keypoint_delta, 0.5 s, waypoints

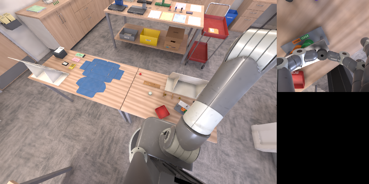R 515 799 229, 1 100 -3, 39 -3 -92, 19, tips 0 -24 158, 30 95 176, 0 18 160, -30 99 175. Base. Camera 1722, 0 88 48, 100 0 0

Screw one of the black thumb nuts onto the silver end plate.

R502505500505499486493500513t500504498i500501500m500492496r500500500 B500500500
